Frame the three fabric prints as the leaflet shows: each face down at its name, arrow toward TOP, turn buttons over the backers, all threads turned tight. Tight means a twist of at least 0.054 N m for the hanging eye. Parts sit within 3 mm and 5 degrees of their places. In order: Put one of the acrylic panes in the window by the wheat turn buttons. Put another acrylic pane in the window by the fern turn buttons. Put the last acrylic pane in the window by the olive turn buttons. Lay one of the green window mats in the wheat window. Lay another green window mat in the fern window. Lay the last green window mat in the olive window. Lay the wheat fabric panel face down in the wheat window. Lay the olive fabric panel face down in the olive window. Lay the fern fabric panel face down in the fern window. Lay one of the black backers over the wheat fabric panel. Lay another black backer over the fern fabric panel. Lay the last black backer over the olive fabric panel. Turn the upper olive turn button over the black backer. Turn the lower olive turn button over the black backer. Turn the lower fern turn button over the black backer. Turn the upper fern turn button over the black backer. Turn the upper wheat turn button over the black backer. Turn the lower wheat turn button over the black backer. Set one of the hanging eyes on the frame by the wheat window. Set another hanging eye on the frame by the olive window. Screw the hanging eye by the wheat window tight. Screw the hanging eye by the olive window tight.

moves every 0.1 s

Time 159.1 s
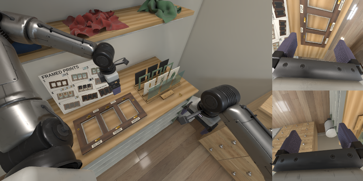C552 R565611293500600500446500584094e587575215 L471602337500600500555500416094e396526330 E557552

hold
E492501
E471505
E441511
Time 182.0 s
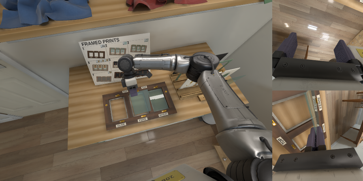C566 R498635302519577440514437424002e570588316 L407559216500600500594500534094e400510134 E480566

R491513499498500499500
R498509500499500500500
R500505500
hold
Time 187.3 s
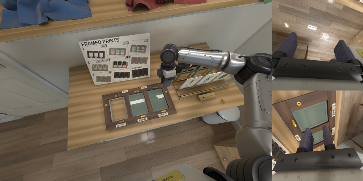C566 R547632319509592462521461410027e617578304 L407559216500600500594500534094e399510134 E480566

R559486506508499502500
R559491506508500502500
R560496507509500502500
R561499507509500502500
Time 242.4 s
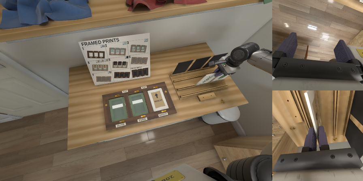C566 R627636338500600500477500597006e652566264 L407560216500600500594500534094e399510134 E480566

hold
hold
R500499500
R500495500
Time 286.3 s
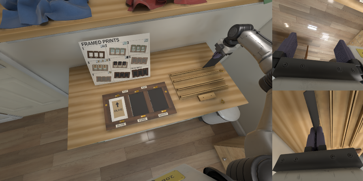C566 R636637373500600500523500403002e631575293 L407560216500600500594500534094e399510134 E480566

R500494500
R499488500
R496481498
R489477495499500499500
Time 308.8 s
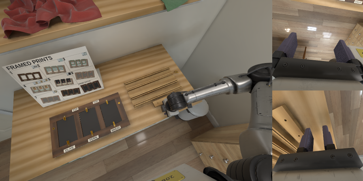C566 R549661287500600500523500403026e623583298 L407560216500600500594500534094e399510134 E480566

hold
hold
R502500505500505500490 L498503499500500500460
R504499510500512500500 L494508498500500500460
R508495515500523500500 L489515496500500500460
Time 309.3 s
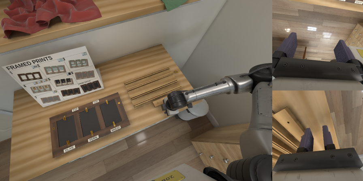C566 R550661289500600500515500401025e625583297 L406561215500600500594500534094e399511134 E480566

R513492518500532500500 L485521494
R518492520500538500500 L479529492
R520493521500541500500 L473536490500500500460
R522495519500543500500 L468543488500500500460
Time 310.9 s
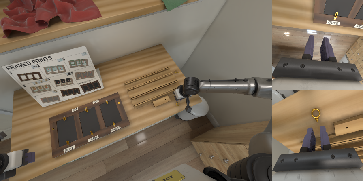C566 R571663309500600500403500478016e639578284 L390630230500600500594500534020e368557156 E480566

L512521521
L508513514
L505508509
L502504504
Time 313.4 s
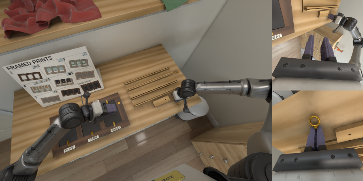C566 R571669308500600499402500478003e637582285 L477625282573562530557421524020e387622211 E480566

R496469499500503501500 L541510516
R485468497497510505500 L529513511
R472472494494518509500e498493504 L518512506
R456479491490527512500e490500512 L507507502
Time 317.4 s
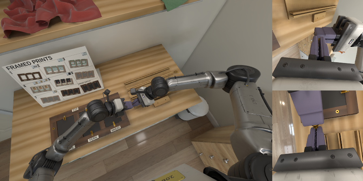C566 R499642291435571473462500592003e609594304 L495636289575559531555419519003e404633221 E480566

hold
R501499500
hold
hold
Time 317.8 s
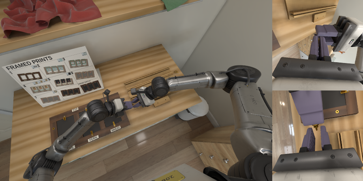C566 R499642291434570473462500592018e610594304 L494636289575559531556419519003e404633221 E480566

R503499501
R509496504
R515493506 L499501500501502502500
R517492507 L497503502503505507500
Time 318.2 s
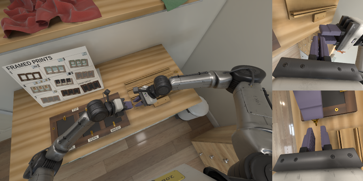C566 R503640293434570473462500592018e613592302 L494636289574559530557420518003e403633221 E480566

R516495509499500498500 L493508504507511514500
R515500511499502496500 L489513507512519522500
R521505518499504493500 L485515509514525528500
R531509527498507489500 L483516510513529530500
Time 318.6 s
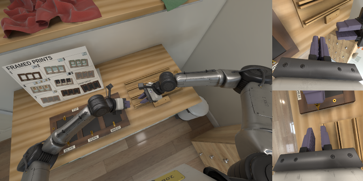C566 R510640298438574474465503593018e619589300 L490641292561576524579440489003e401625230 E480566

R540511535498510486500 L482517510511532530500
R545511538498511485500e516485492 L482517510509535529500
R546511539498511484500e514486493 L482516510506537528500
R547511540499512484500e511488494 L481516510503537527500
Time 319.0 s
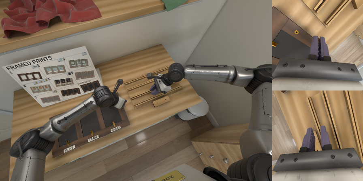C566 R529644313452585480481512597018e625583296 L482648296532594511578480441003e401613244 E480566

R547511541500512485500e509490495 L481515510500536525500
R547510540500512485500 L482515510498533521500
R547510540501513485500 L485513509498526515500
R547510540502513485500 L489510507498516509500
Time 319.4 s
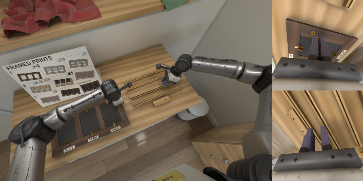C566 R549649331469594487503514599018e629579294 L475654301504600501545499411003e405604253 E480566

R547511539502513485500 L493506504499507505500
R547510540502514486500
R546510540503513486500e496497504 L500500500500501500500
R545511539504513487500e493496507 L500500500
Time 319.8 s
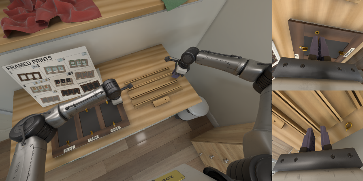C566 R570653348487599494525509596018e628579295 L473656302500600500539500408003e406603254 E480566

R542514537504511489500e492502506
R537519533503508492500e490508506
R528521525502505495500e489509507
R518519516502502497500
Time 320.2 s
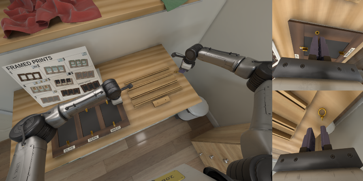C566 R586660362499600499538502593018e624581298 L473656302500600500539500408003e406604254 E480566

R509512508
R503505503
hold
hold
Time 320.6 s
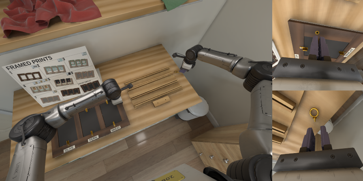C566 R589663364500600500538500592018e623582299 L473656302500600500539500408003e406603254 E480566

hold
hold
L500505500
L500509501
L500512501
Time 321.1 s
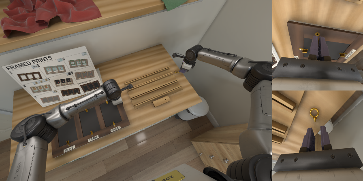C566 R589663364500600500538500592018e623582299 L473659302500600500539500408003e407604254 E480566

L500511500
L500509500
L500507500
L500506500
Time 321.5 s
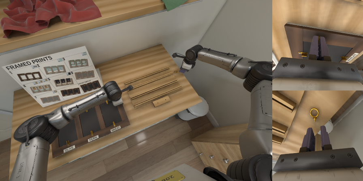C566 R589663364500600500538500592018e623582299 L473662302500600500539500408003e407606254 E480566

L500505500
L501504500
R500500500
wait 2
R500505499500503500500 L501502500500524500500e499491504
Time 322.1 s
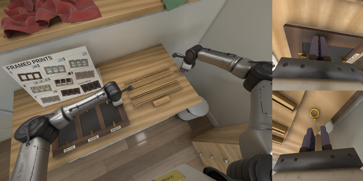C566 R588663364500600500538500592018e623582299 L473663302500600500539500408003e408607253 E480566

R498510498500507500500 L501502500500548500500
R498515498500508500500 L501502500500558500500
R499516498500507500500 L501502500500559500500
R499513499500504500500 L501502500500559500500
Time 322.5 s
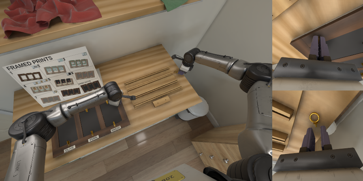C566 R588669363500600500547500588018e621585299 L472663302500600500463500407003e407601256 E480566

R500509499500502500483 L501502499500559500500
R501505500 L501502499500560499500e499484507
L501502499500555499521
L500501499500535500500
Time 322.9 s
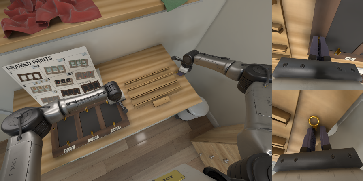C566 R588672363500600500549500587012e620586299 L473663302500600500406500467003e407594259 E480566

L500498499500513500500
L500486499
L500472499500500499513
L501473497502499496500
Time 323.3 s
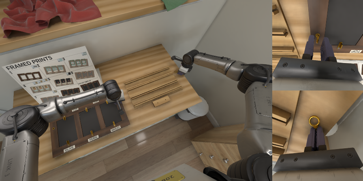C566 R588672363500600500549500587003e620586299 L473657302501600500403501477024e405591260 E480566

R499499500 L502480493503498491500
R500495499 L505477485506497483500
R500488499 L507467479509495475500
R499477499 L507458475511494470500
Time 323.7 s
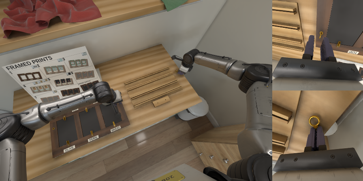C566 R588669363500600500549500587003e621585299 L475646296524597510407526474020e394590250 E480566

R496469497499498501500 L508455474511494467500
R488469490498495504500 L512458476510494467500
R478474481498492506500 L515465480509495469500
R468483471497489509500 L519482489507497475500
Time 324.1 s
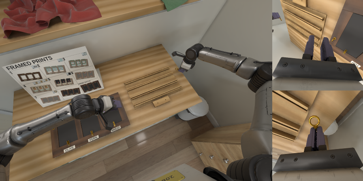C566 R582657359495600498543504590003e627580296 L479628286563573527432568475020e380595231 E480566

R459489465496486512500e508495494 L522498498504498483500
R455491461496484514500e506498495 L521507504502499491500
R454490461497484515500e505501495 L515509505
R453492459498485515500e504502496 L507506503
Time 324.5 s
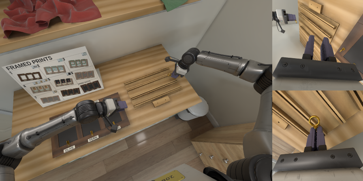C566 R564652343477597491520514597003e629579294 L487629286573561531444579476020e383602230 E480566

R453492459499485516500e502501498
R453491459500484516500e499504500
R454491460500485516500
R453491460501486516500
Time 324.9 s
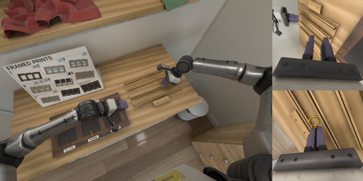C566 R544648325459590483494515599003e629581293 L488630287573561530444579476020e384603231 E480566

R453491460501486517500 L500500500
R454490460502486517500
R454490460503487517500
R455491462503489515500e484512509
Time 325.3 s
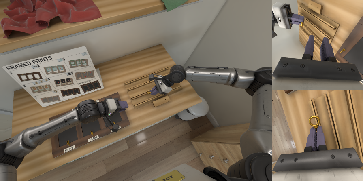C566 R524644308442578476471508595003e626586295 L488630287573561530444579476020e384603231 E480566

R455492464503491513500e478511513
R455494468502494508500e473514515
R458496473501497504500e469514516
R467498483500499502500
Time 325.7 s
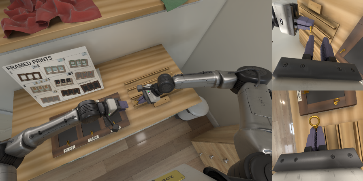C566 R505641294435571473462500592003e614591302 L488630287573561530444579476020e384603231 E480566

R479499490
R491500496
R498500499
R500500500
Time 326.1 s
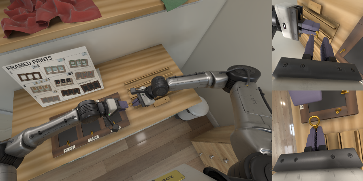C566 R499641291435571472461500592003e610593304 L488630287573561531444579476020e384603231 E480566

hold
L500501500
L504504501499498499500
L508507503498497498500
L512509504497498498500
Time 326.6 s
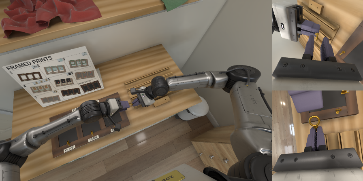C566 R499641291435571472461500592003e609593304 L490632288573560531446580473020e385605231 E480566

L512509505498499498500
L510508505499499499500
L508507503
L505504501
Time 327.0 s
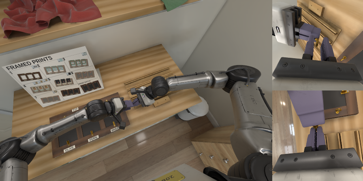C566 R499641291435571472461500592003e609593304 L494635289574560531447580472020e389608234 E480566

hold
hold
L500500500500500500480
hold
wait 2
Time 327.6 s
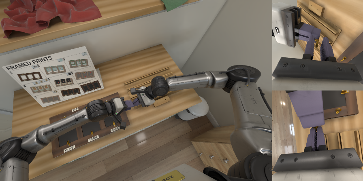C566 R499641291435571472461500592003e610593304 L494635289574560531447580472014e390609234 E480566

hold
hold
L499500500
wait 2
R500500500500500500516
hold
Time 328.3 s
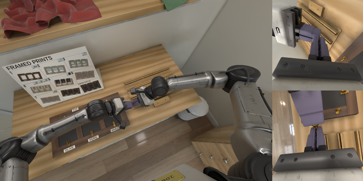C566 R499641291435571472461500592003e609593304 L494635289574560531447580472003e389608234 E480566

hold
hold
hold
hold
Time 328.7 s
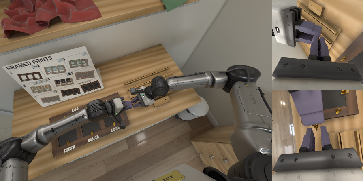C566 R499641291435571472461500592019e609593304 L494635289574560531447580472003e389608234 E480566

R504498502
R510495505
R515493506 L498501499497497499500
R516493507 L492502498492493499500
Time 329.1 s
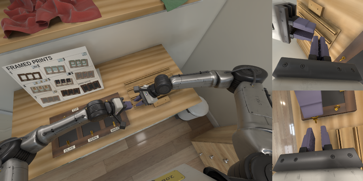C566 R503639293435571472461500592019e613592302 L494635289573560531449579467003e389609233 E480566

R512494505 L482503496483486498500
L472504494474478496500
L465506492468471495500
R500500500 L462507491464468495500
